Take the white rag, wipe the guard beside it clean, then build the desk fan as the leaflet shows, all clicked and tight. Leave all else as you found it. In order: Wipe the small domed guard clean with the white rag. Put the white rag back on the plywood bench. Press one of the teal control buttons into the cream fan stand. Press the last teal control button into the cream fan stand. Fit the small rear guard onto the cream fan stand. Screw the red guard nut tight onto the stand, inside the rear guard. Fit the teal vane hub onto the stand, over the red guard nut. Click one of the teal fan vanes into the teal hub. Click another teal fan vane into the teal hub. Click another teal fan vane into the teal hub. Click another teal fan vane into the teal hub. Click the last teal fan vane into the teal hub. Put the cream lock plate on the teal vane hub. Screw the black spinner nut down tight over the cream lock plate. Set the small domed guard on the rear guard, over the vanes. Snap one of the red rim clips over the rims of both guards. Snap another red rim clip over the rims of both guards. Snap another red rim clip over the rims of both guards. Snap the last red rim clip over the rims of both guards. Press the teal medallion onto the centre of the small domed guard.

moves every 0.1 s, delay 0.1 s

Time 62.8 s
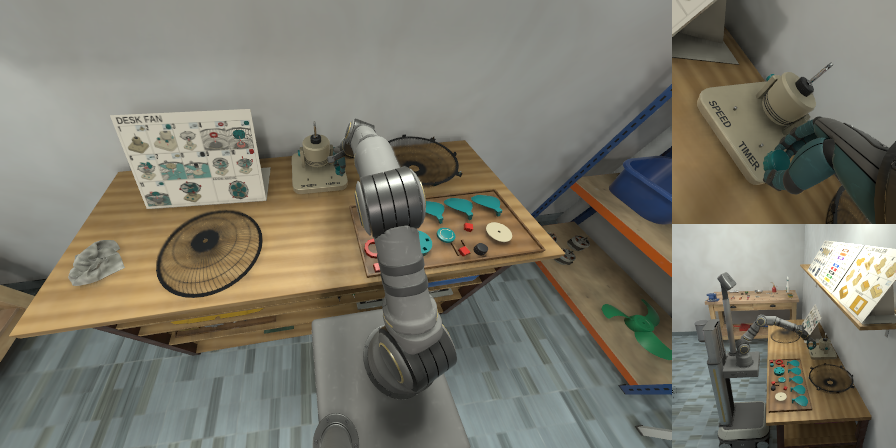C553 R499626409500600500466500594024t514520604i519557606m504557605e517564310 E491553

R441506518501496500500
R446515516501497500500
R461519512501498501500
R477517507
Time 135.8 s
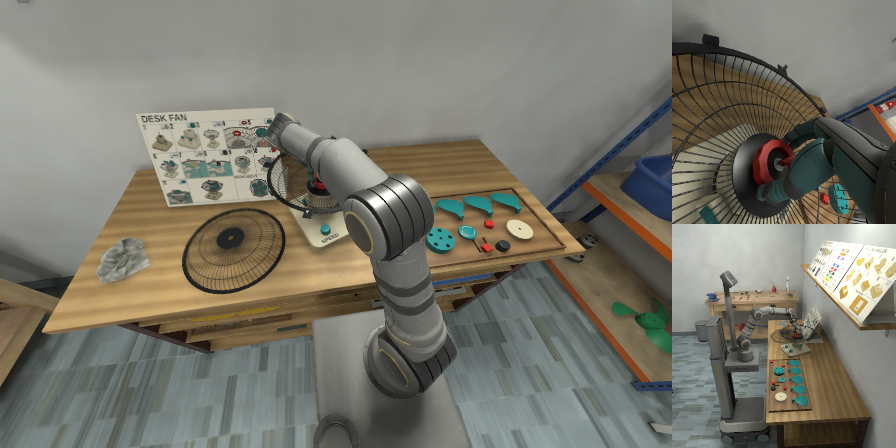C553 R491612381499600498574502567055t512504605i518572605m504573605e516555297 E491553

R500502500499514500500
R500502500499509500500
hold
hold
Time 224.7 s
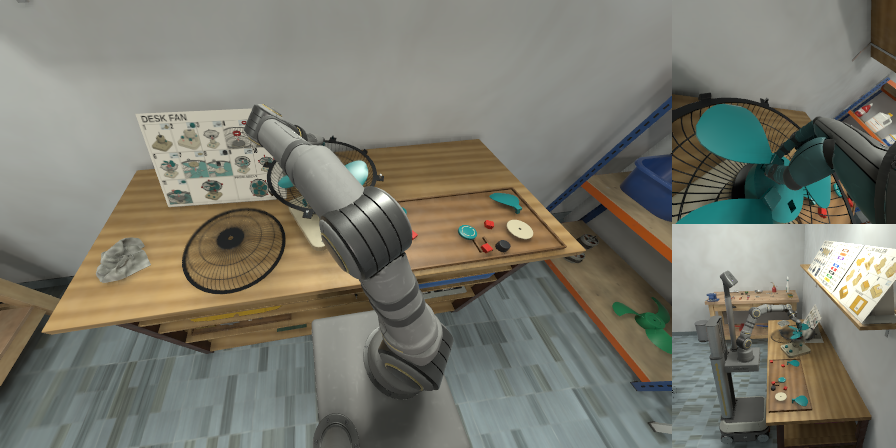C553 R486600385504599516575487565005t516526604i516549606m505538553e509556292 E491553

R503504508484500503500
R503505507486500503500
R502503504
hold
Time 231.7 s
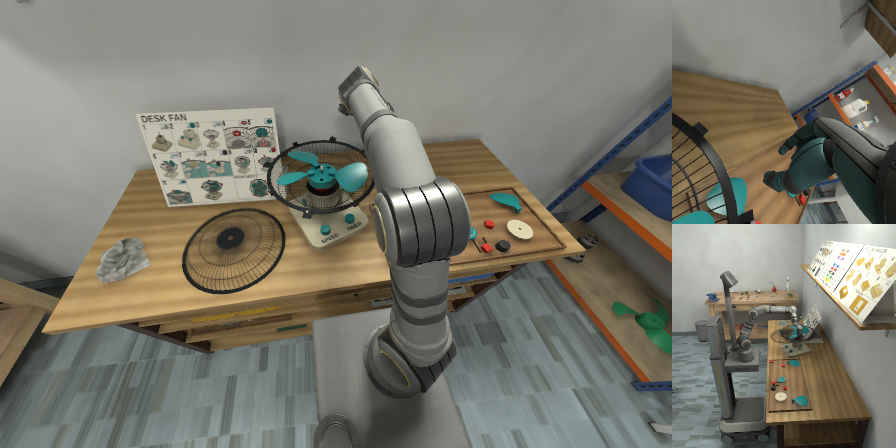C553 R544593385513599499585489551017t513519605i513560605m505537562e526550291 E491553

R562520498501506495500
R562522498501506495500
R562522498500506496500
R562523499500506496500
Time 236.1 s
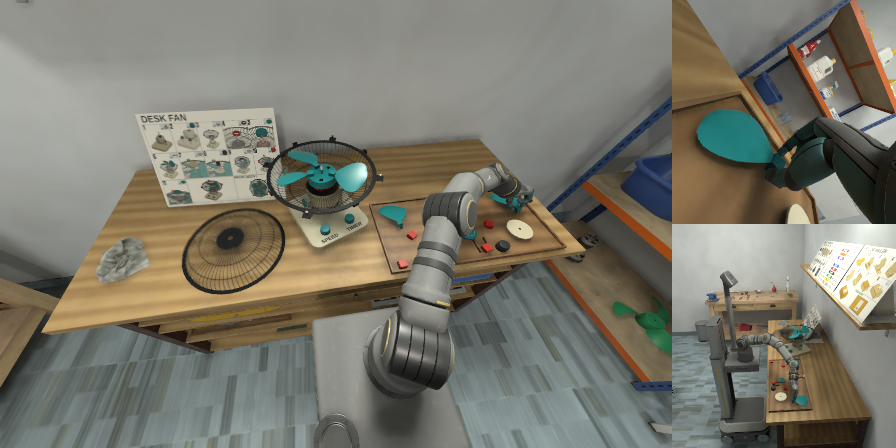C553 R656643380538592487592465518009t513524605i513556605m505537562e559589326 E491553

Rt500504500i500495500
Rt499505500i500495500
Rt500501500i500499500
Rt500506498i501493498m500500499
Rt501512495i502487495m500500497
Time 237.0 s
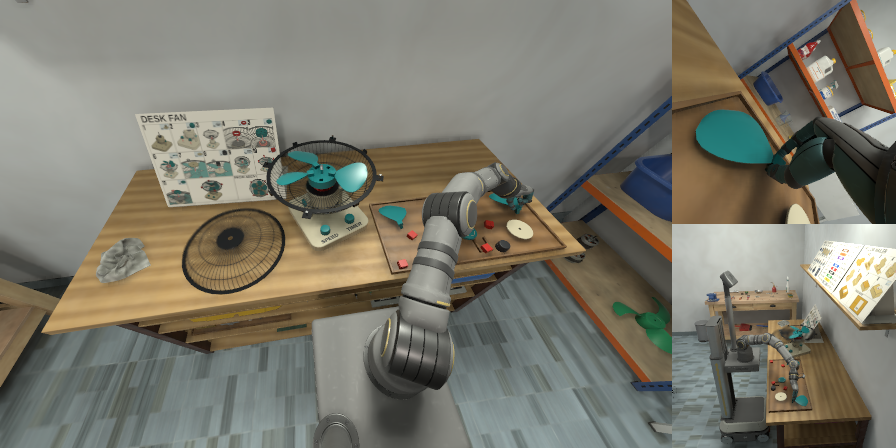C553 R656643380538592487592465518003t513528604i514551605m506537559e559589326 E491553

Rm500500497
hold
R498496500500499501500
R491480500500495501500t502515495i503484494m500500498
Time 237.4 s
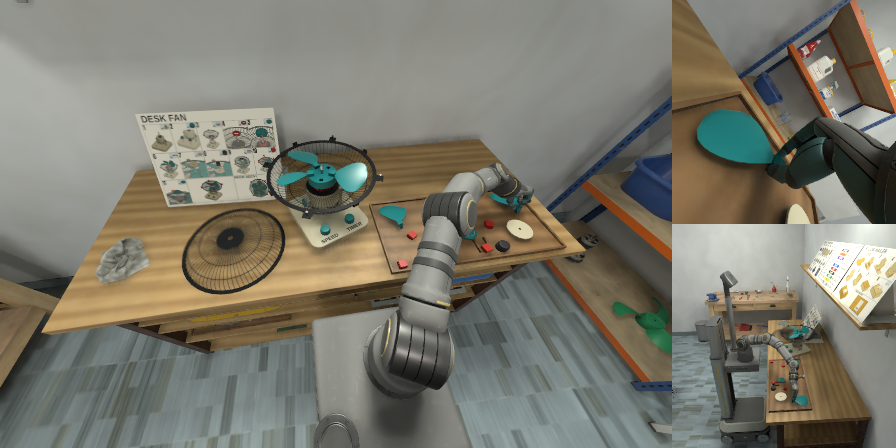C553 R656643380537592487592465518003t513529604i513551605m506537556e559589326 E491553

R482464499501491501500
R472460498501485502500
R464468496500481503500m500501498
R460476497500479503500
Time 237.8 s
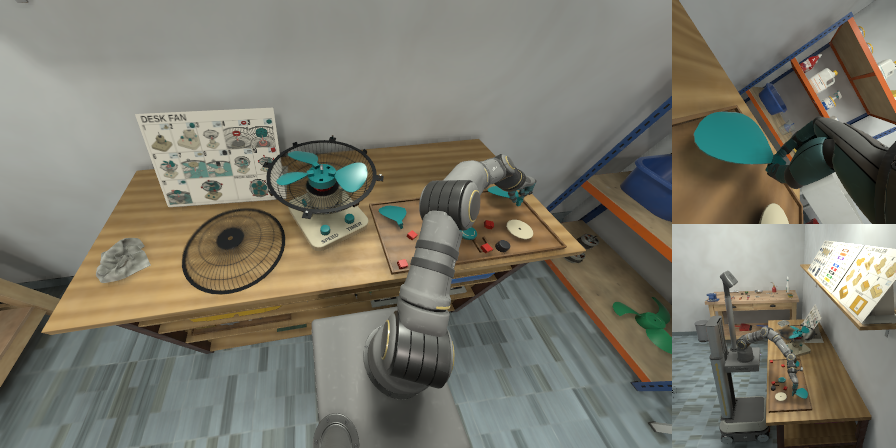C553 R647631380537593494588467533003t513528604i513551605m506537554e551574321 E491553

R458479497500478503500
R458479497500478503500
R458479497499478504500
R459479497499478504500
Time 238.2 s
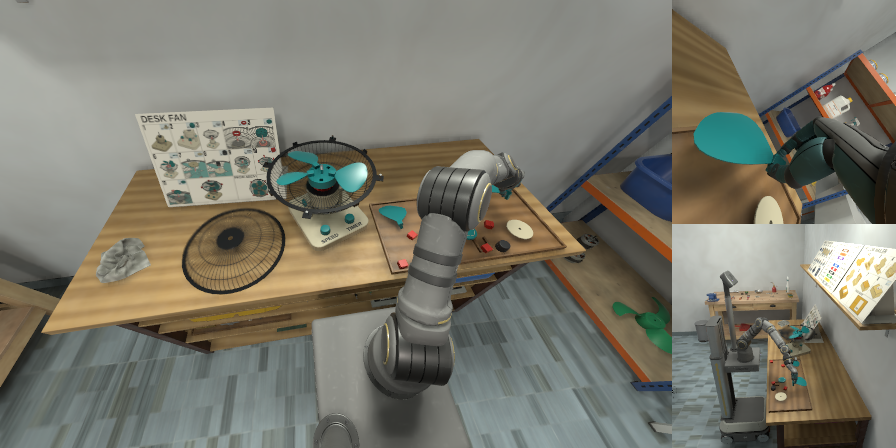C553 R632624379534594504577469556004t513528604i514551605m506538553e545560309 E491553

R460479497499478504500
R459479497499478503500
R459478498499478503500
R459478498498478503500
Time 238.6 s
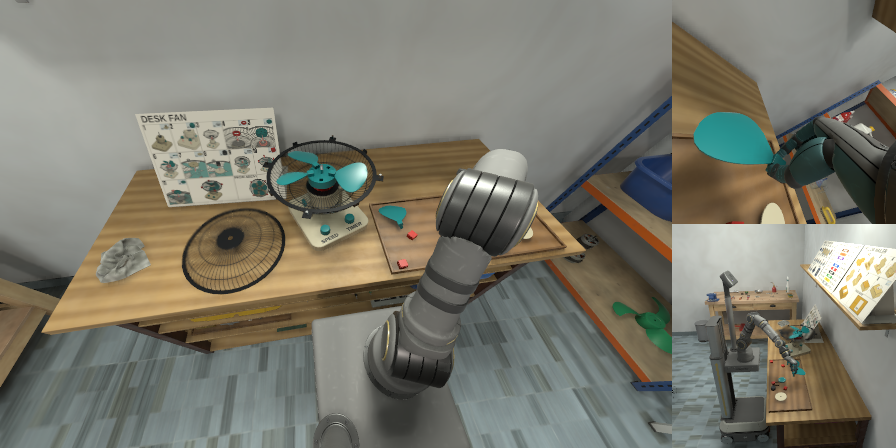C553 R617616378528595512560473575004t513528604i514551605m506538553e545551293 E491553

R460478498498478503500
R459478498498478503500
R459478498498478503500
R459478499498477503500
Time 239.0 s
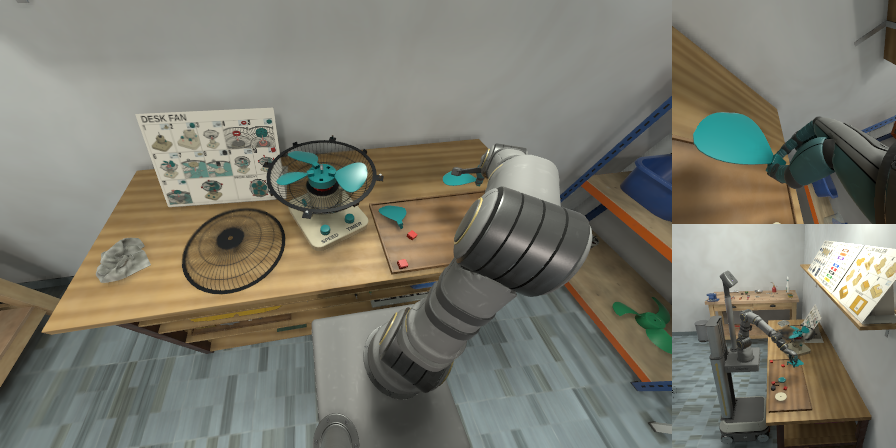C553 R604609377523596516541476588004t513528604i514551605m506538553e545548284 E491553

R459478500498477503500
R458478500498477503500
R459478499498477503500
R459478499497477503500
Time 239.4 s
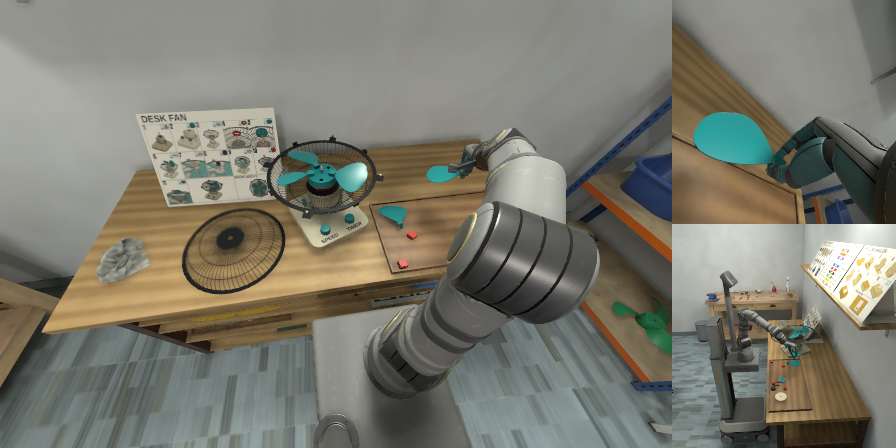C553 R587601377515597519512479597004t513528604i514551605m506538553e539546276 E491553

R459478499497477503500
R459479500497477503500
R459479500497478502500
R459481500497478502500
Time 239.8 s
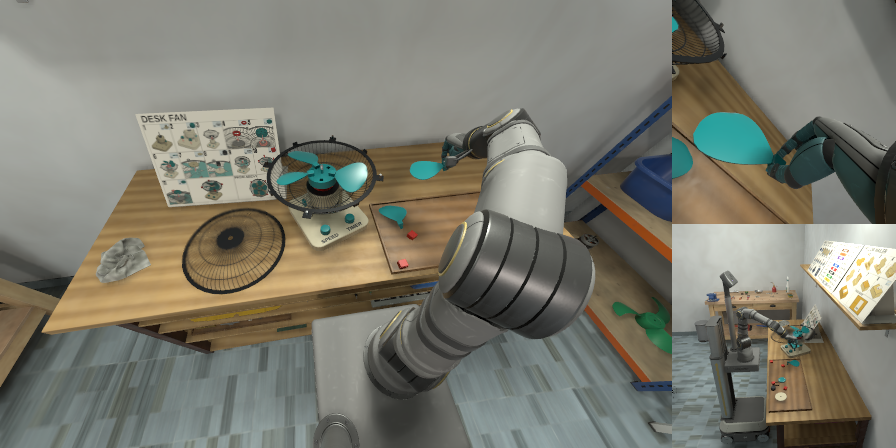C553 R571593376508598519485483597004t513528604i514551605m506538553e537546274 E491553

R459484499497477502500
R459489499497477502500
R459493499497477501500
R459496500497478501500
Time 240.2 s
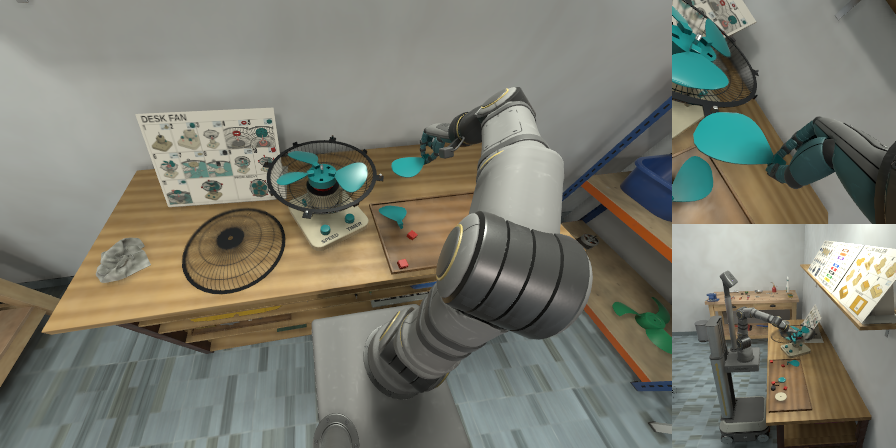C553 R558589376502599517462485591004t513528604i514551605m506538553e537546274 E491553

R459497499497478500500
R459498500497478500500
R458499499497478500500
R459500499497478500500t503516494
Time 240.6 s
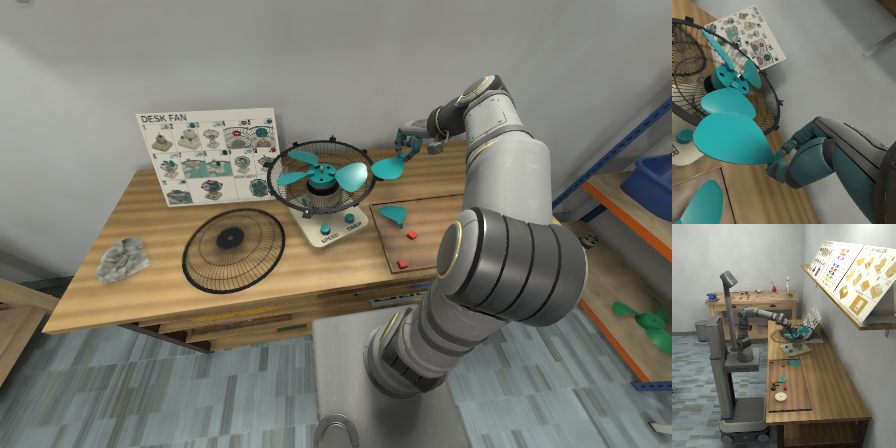C553 R541588375498599513435489575004t513528604i514551605m506538553e538546277 E491553

R459500499497478500500
R459499500497478499500
R459500500497478499500
R458500499497478499500
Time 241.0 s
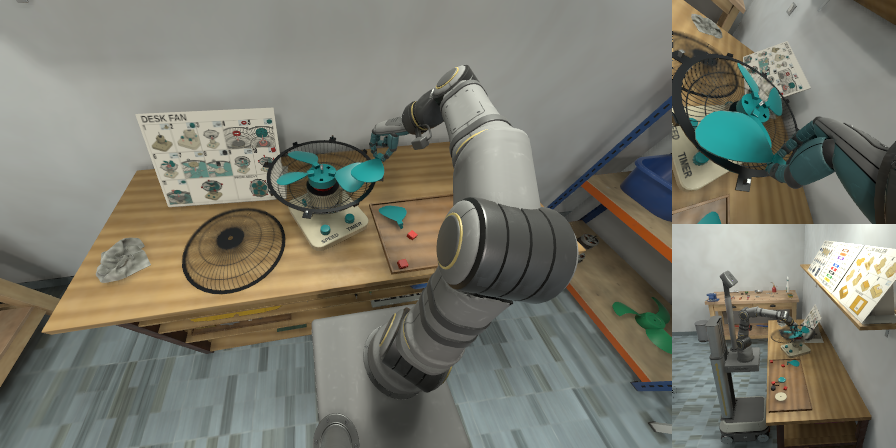C553 R526588375496600508417493555004t514528604i514551605m506538553e539547282 E491553

R458500499497478499500
R458499499497478499500
R458500499498478498500e506508524
R458500499498478498500
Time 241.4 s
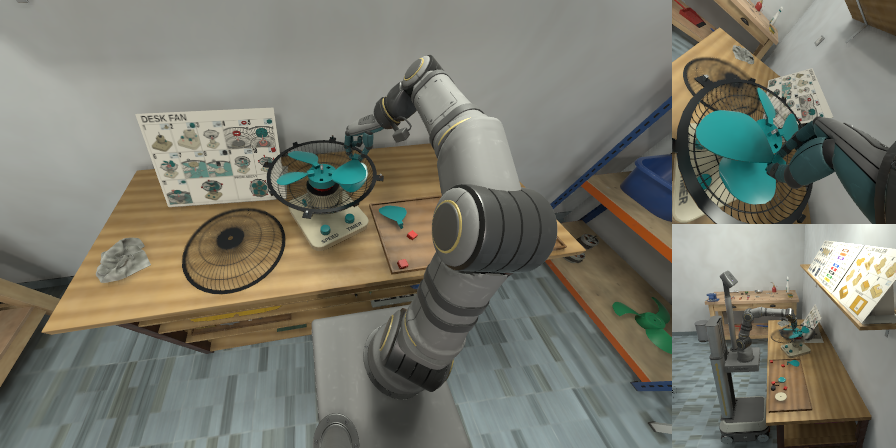C553 R510588374497600503405496530004t514528604i514551605m506538553e541549290 E491553

R459500499498478498500
R458504499498478498500
R460510499499479498500
R472515499499485499500
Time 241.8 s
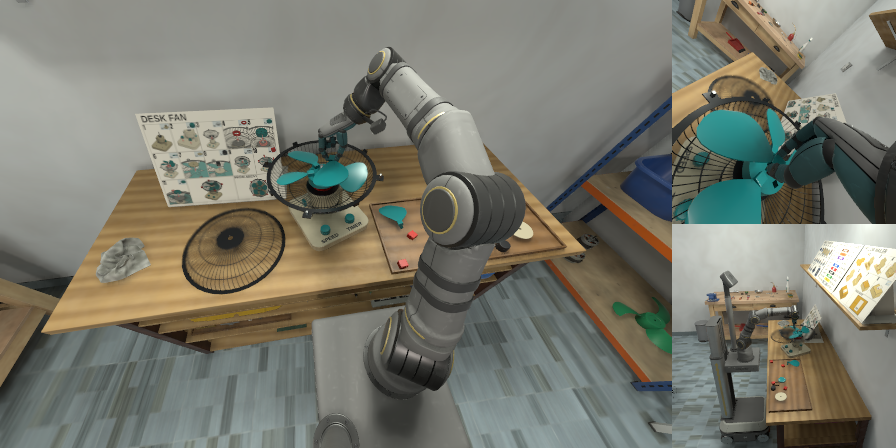C553 R495590373500600501400500503004t514529604i513551605m506538553e540554300 E491553

R485517499
R495513500
R499507500
hold
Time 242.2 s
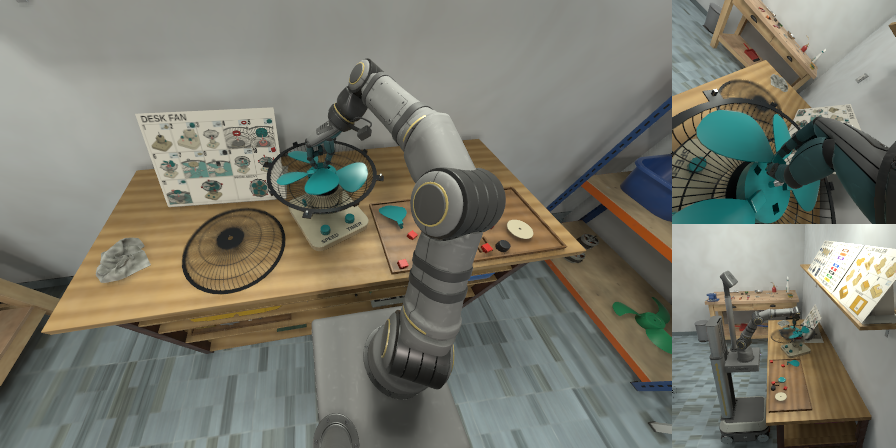C553 R491594373500600500400500496004t514529604i513551605m506538553e540555303 E491553

hold
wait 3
R501500500500499500500
R501501501499500501500t501515495
R502504501495501504500
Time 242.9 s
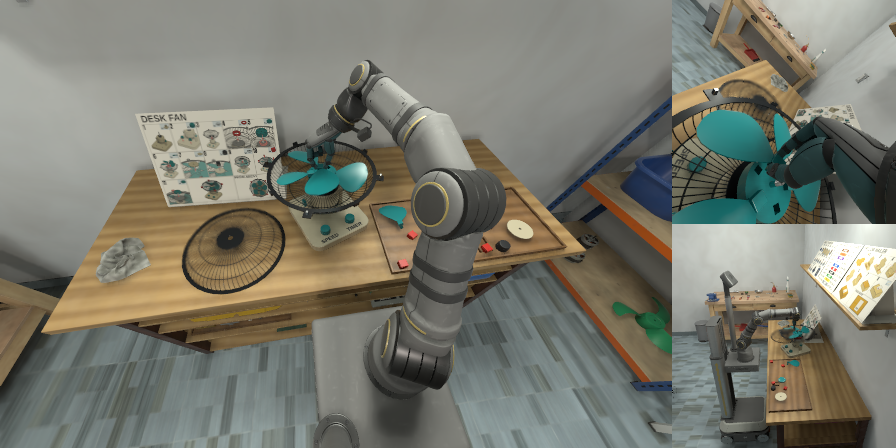C553 R491595373500600500400500496004t514528604i513551605m506538553e540555303 E491553

R503507502489502508500
R504509502486502511500
R503510502485502512500
R502507501490501508500
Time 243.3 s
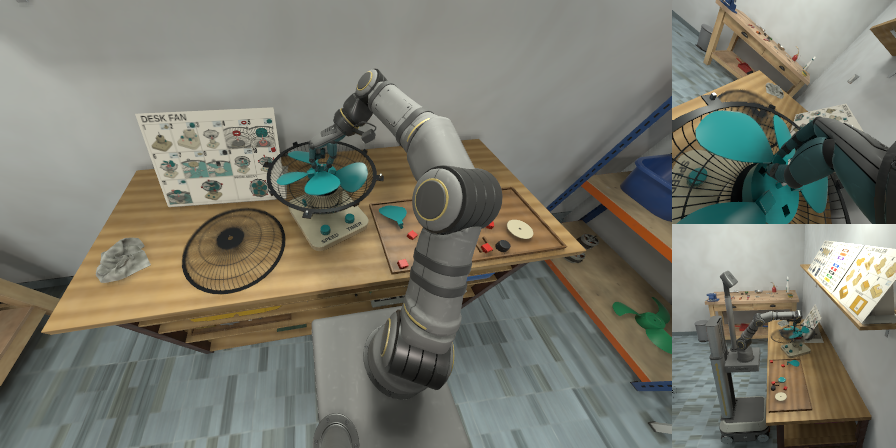C553 R492598373488598485401488499004t514528604i514551605m506538553e543558308 E491553

hold
R501502500499500501500
R501503500
R501504500
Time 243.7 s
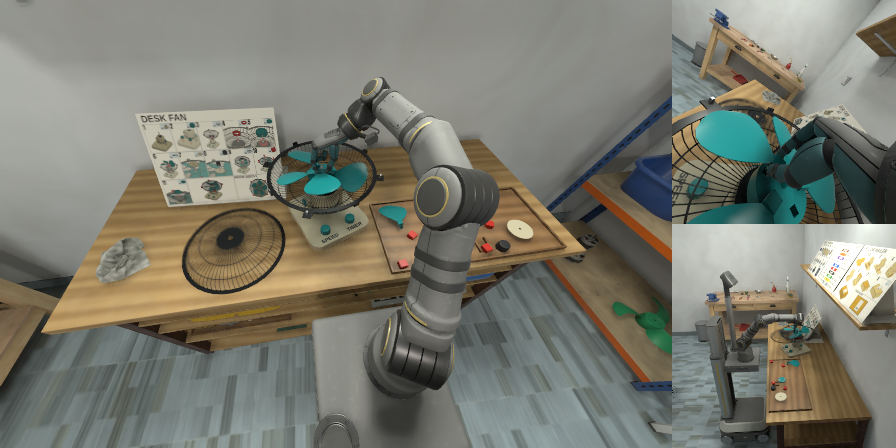C553 R492599373484597481401484500004t514528604i514551605m506538553e544560309 E491553

R501503500
R502501502
R504500503
R503500502501500498500
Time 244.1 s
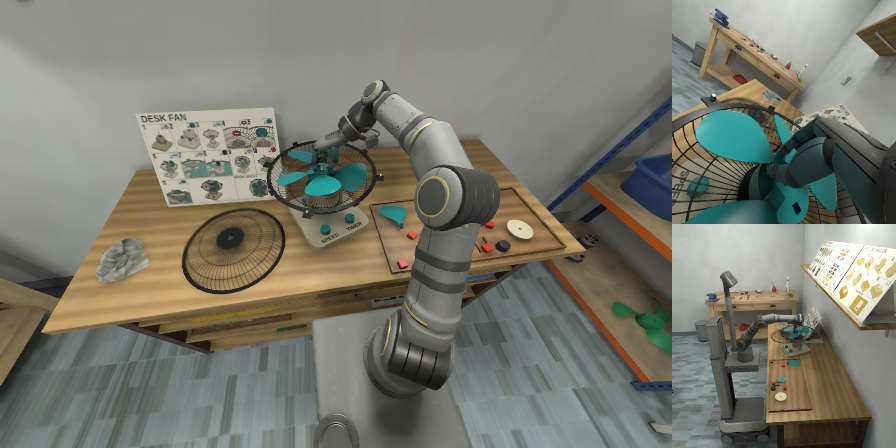C553 R492600373484597481401484500004t514528604i514551605m506538553e544560309 E491553

R501501500503500496500
R498502498506500492500
R496503497509500488500
R495504496510500487500
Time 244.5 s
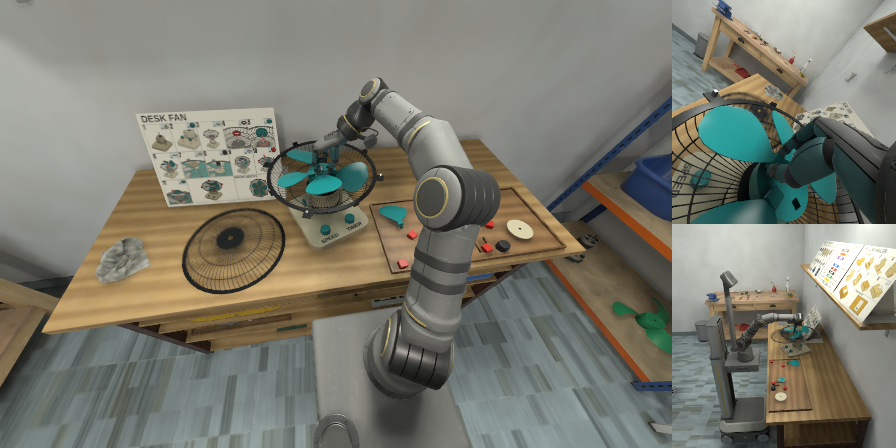C553 R492600373490599486400490500004t514528604i514551605m506538553e543559308 E491553

R495504496509500489500
hold
hold
hold
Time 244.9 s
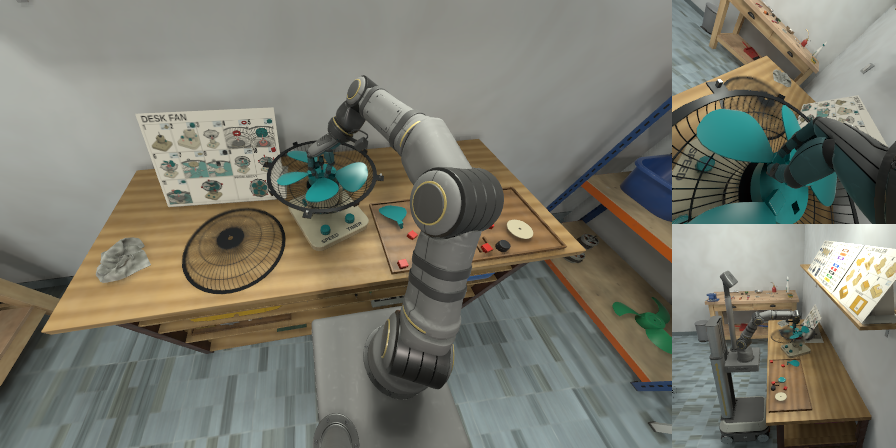C553 R491602372502600495400502499004t514528604i514551605m506538553e540555304 E491553

hold
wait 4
R501502500
R500505500
R500506500
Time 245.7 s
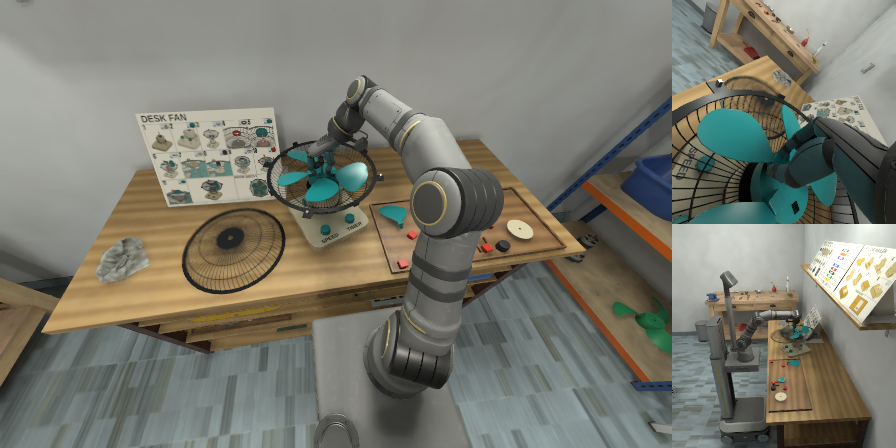C553 R491602372502600495400502499004t514528604i514551605m506538553e540555303 E491553

R500505500
hold
R501502501t501512496i502488496
Rt500504499i500496499
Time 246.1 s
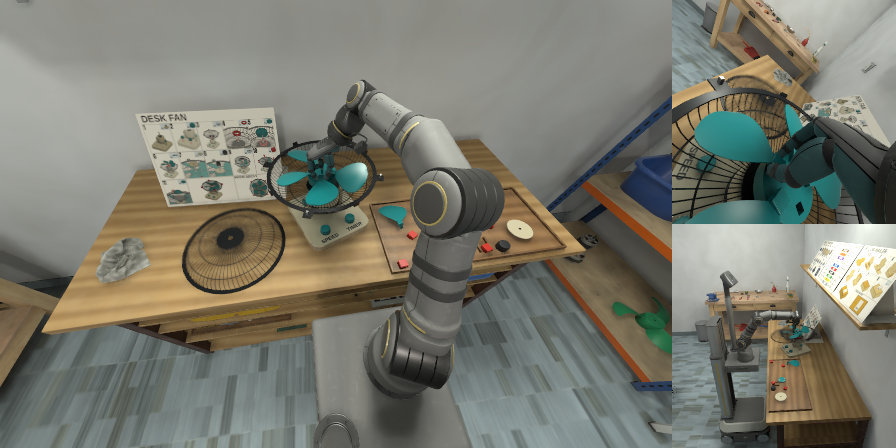C553 R491604372502600495400502499004t514528604i514551605m506538553e540555303 E491553

Rt500499500i500501500
Rt500499500i500501500
Rt500498500i500502500
Rt500498500i500502500
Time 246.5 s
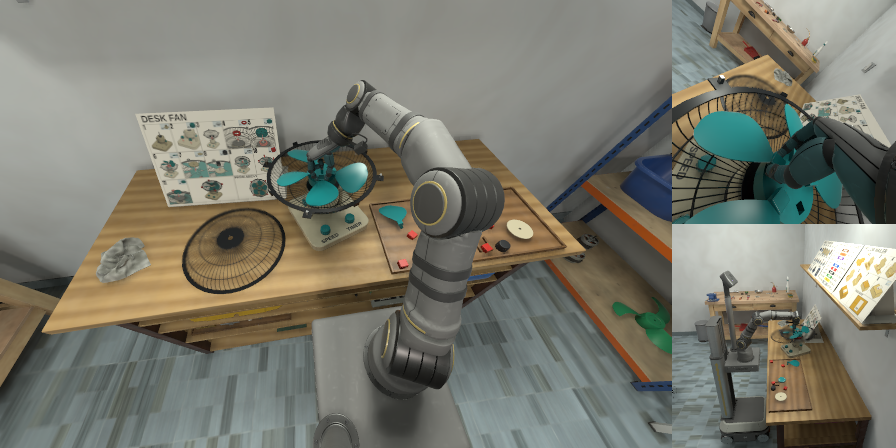C553 R491604372502600495400502499007t514527604i514553605m506538553e540555304 E491553

Rt500496500i500504500
Rt500496500
Rt499496500m500499504
Ri499501500m500500505
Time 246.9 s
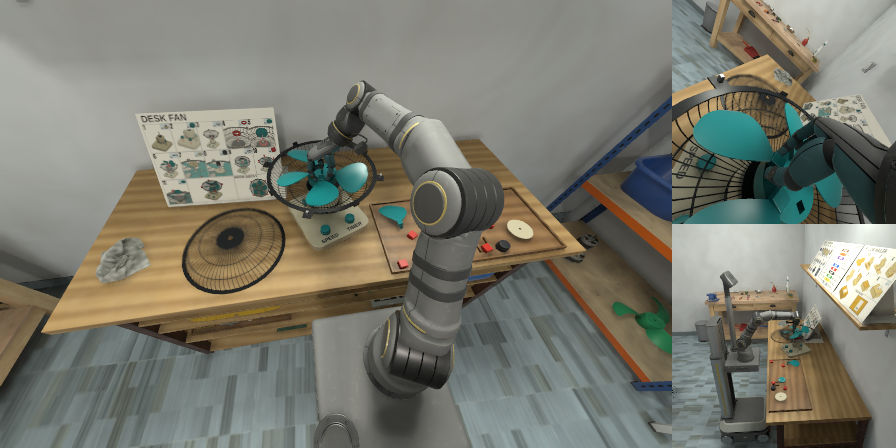C553 R491604372502600495400502499011t514523604i514557605m506538553e540555304 E491553

R500498500t499499500m500500505
R500493500m500500505
R500487500m500500502
R501488500m500500502
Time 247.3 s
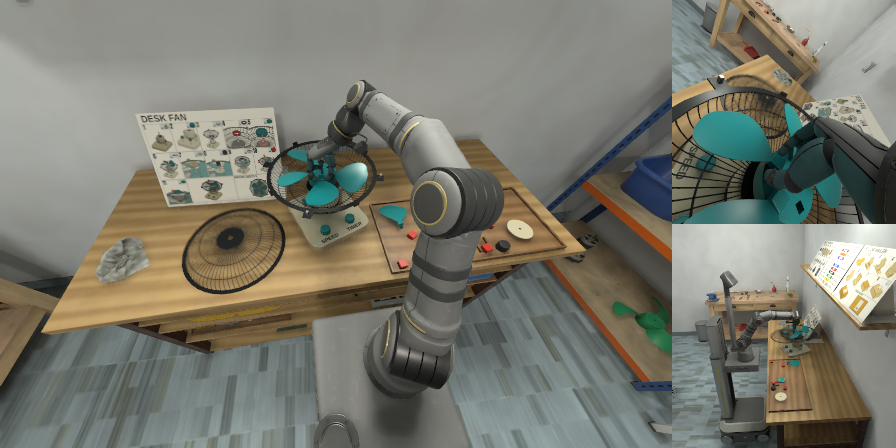C553 R491603372502600495400502499014t513521604i513558605m506537558e540555303 E491553

R501492500m499500502
hold
hold
Rm500500501
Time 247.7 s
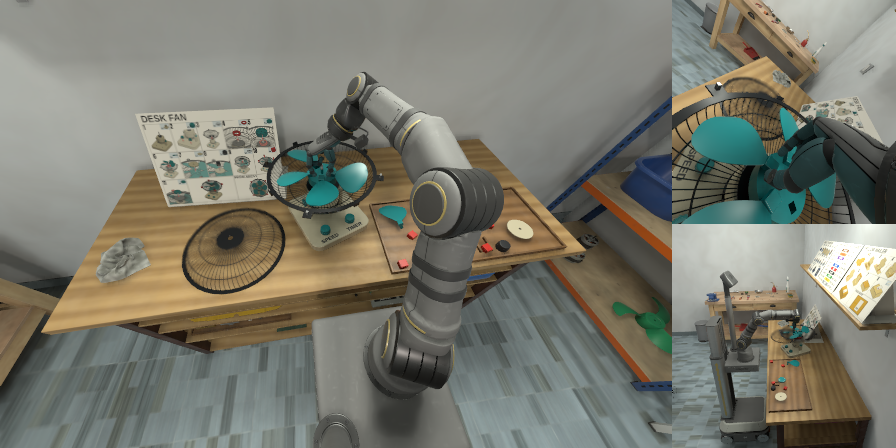C553 R491600372502600495400502499014t513521604i513558605m505537561e540555303 E491553

Rt499505500i500495500m500500501
hold
Ri500494500
Rt500504500i500494500
Rt500504500i500494500
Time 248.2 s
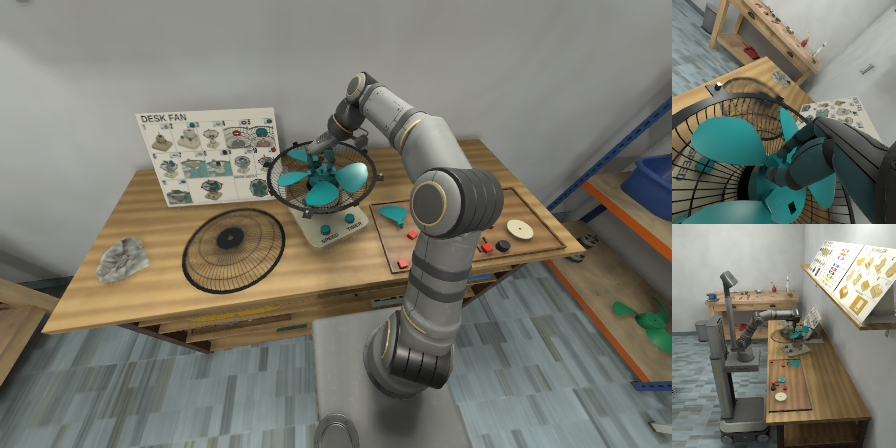C553 R491600372502600495400502499007t512526604i513552606m505537562e540555303 E491553

Rt500504500i501494500
Rt500505500i501494500
Rt500505500i501494499
Rt500505500
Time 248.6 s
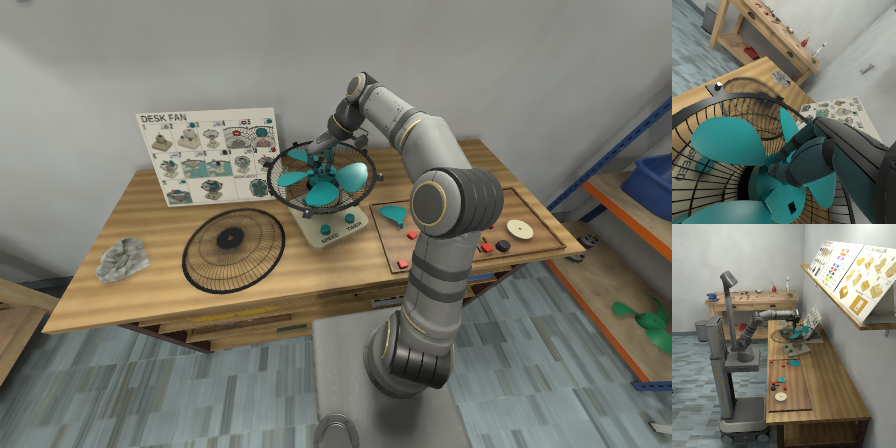C553 R491600372502600495400502499000t513530605i514546606m505537562e540555303 E491553

Rt500505500
R500501500t500502500
R500504500t501507498i501493498m500500499
R501507500t501504498i501495498m500500497
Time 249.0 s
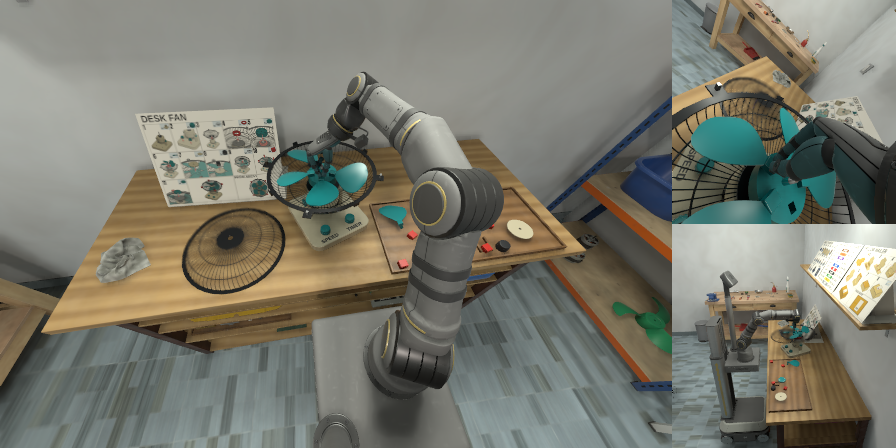C553 R491600372502600495400502499000t513534605i514544605m505537562e540555303 E491553

R501508500
R501510501t500506498i501493498
R501512501t501513495i502487495m500500498
R501514501t502517494i503483493m500500497
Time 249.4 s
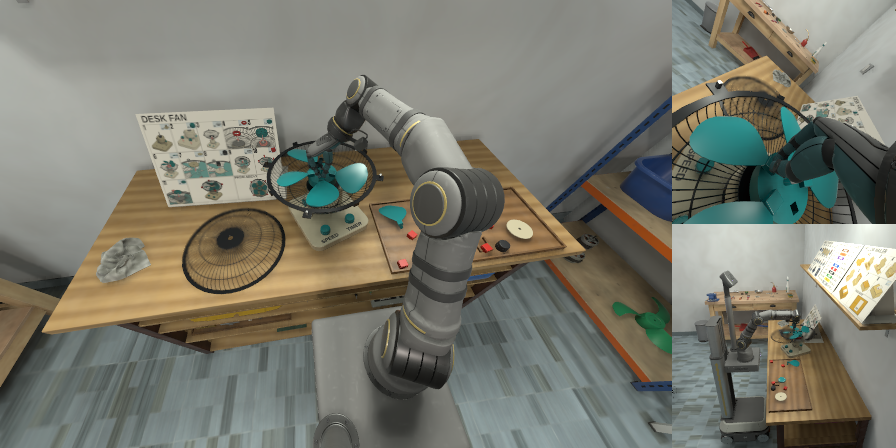C553 R491601373502600496400502500000t513534604i514542605m505537559e540555304 E491553

R500515501t502517493
R500515502m500500497
Rt503515494i503485493
R499512503t502514495i502487494m500500498
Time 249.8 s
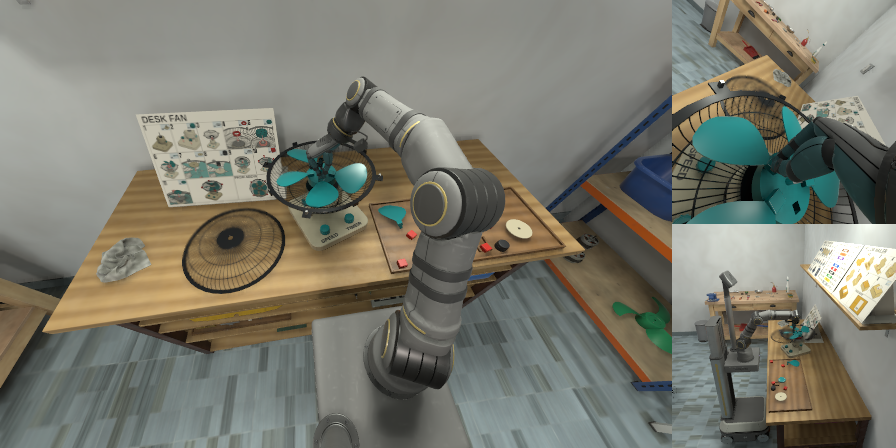C553 R491602373502600496400502500000t512535604i514541605m505537556e539555304 E491553

R500507503t503517494i503484493m500500498
R500502502
R500497502
R500495502t502511496i501490496
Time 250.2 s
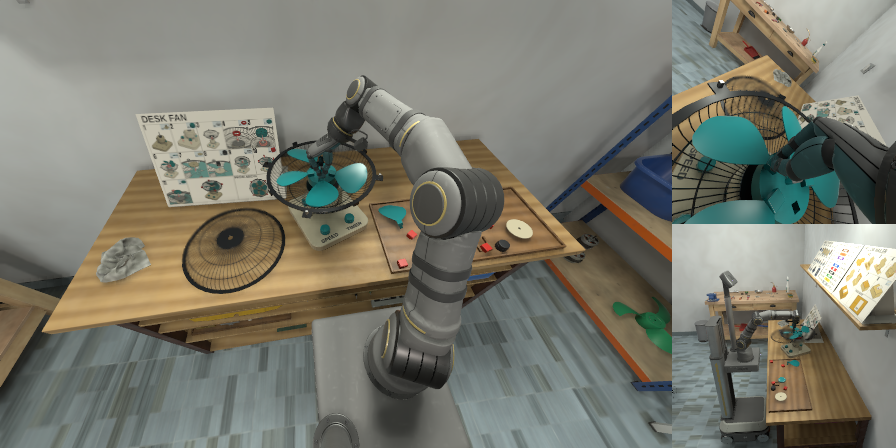C553 R491601372503600495400503500000t512535604i515541605m505537554e540555304 E491553

R500495501t502507498i501495498m500500502
Rm500500503
Rt503516494i503485494
Rt503518493i503483492m501500500
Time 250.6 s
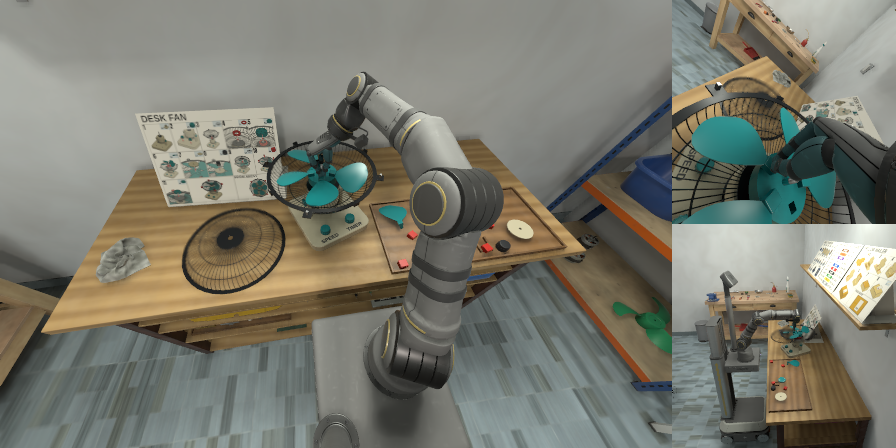C553 R491600372502600495400502499000t512535605i515542605m505537556e540555303 E491553

Rm500500498
Rt503509497i501492497
Rt504507498i502495498m500500498
Rt503503499i501499500m500500499
Rt502502499m500500502
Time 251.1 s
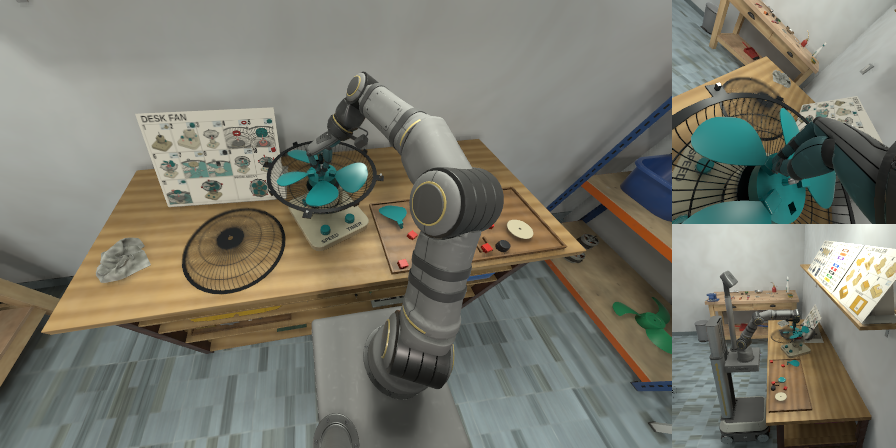C553 R491600372502600495400502499000t510536604i515542605m505537554e540555303 E491553

Rt502503499m500500503
Rt502503498
R502497500500499499500m500500502
R510483499500499498500t502498499i500502500m500500502
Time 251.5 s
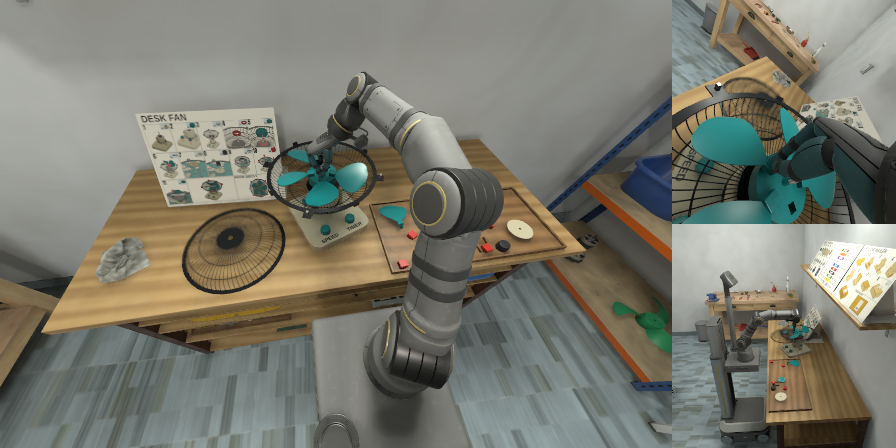C553 R491600372503600495400503499000t511535604i515543606m505537557e540555303 E491553

R522469498499498497500t501489500i499512501m500499504
R539471496498497495500t501483500i499521501m500500505
R552484495496496492500i498520501m500500504
R560495494496496491500i499511498
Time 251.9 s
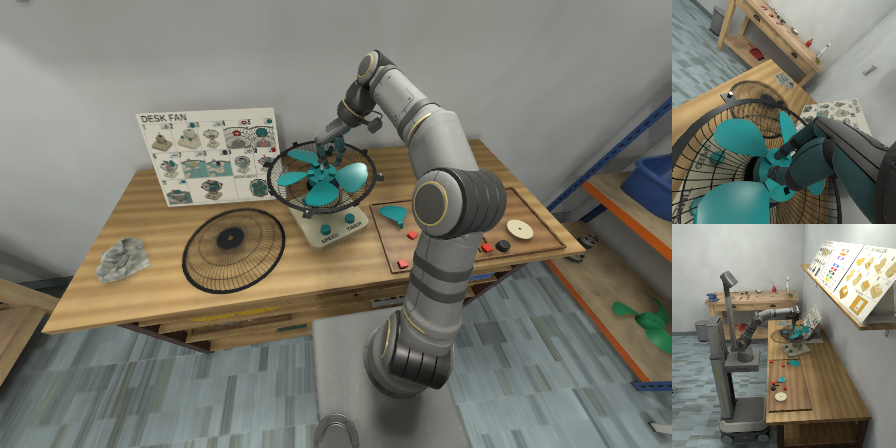C553 R500591371507600494400507496010t512524604i514555608m505536561e540555303 E491553

R563498493496495490500t500496500
R563499492496495490500i499500499
R563500492496495489500
R563502493496496489500t501501501
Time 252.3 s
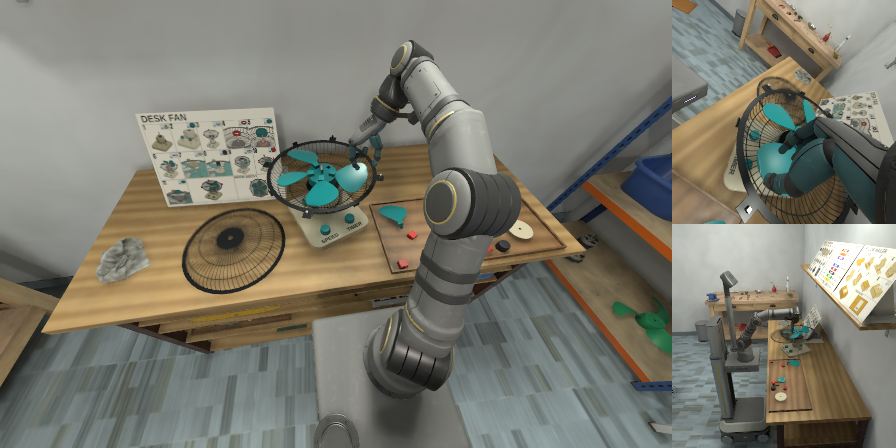C553 R526590368521597490403520490020t512517604i513561606m505537562e545555302 E491553

R563504493496496490500i500499500
R562510493497496490500
R557519494497496490500
R542535495
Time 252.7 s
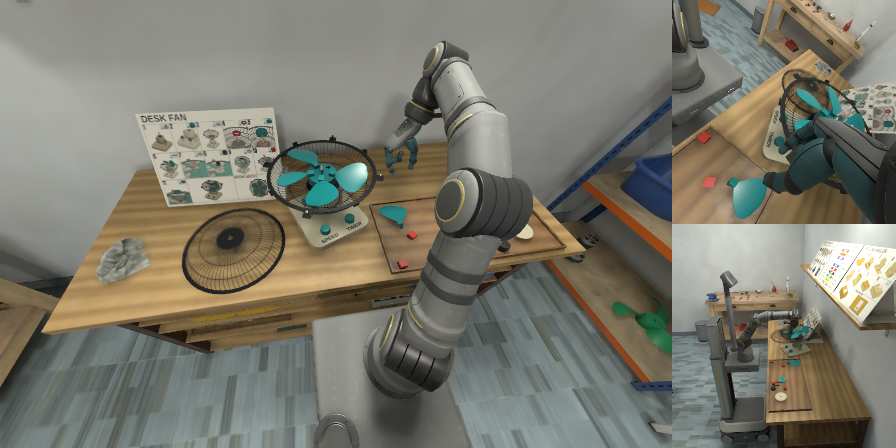C553 R548594365533594488406531484018t513518605i513561606m505537562e549556302 E491553

R525550498499498495500
R511560499
R503562500
R500563500500500500500
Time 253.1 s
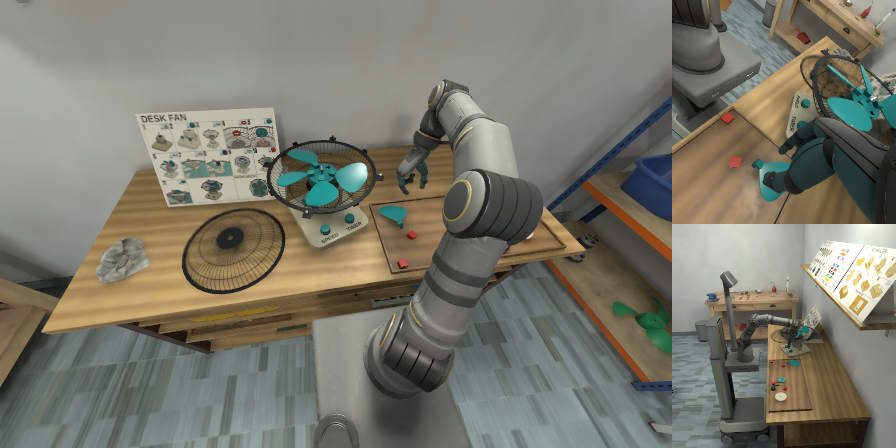C553 R555613365537592487408535482018t513518605i513561606m505537562e551556301 E491553

R500560500
R500547500
R500530500
R499514500
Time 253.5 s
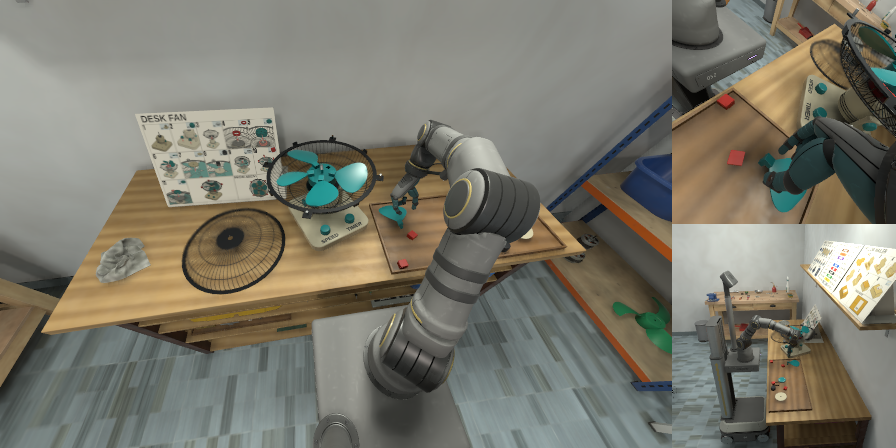C553 R555631365537592487408534482018t513518605i513561606m505537562e552558304 E491553

R500506500
hold
hold
hold
